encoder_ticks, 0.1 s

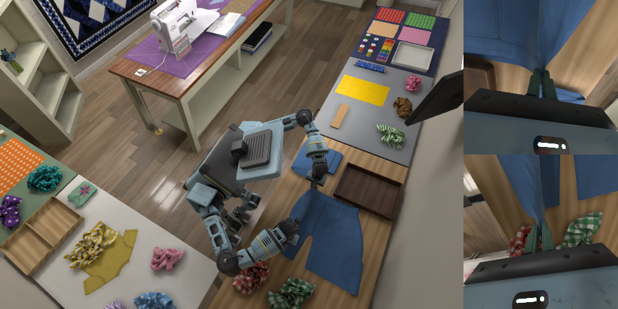R joints 129 45 -84 105 -81 100 -27, 495 -214 199, 1 0 -100, 100 -4 1, 7. L joints -36 141 56 103 106 -69 -37, 514 218 92, 0 0 -100, -100 5 0, 7. Torso joints 372. Base. Camera 539 -633 1576, -33 46 -82, 87 49 -8
3513,2556,1089,3239,1130,3185,1746,7,1640,3655,2683,3219,3252,1265,1623,7,372,0,0,2048

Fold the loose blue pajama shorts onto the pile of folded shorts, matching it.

3511,2551,1087,3227,1128,3184,1738,7,1633,3660,2684,3206,3255,1264,1615,6,373,21,0,2048
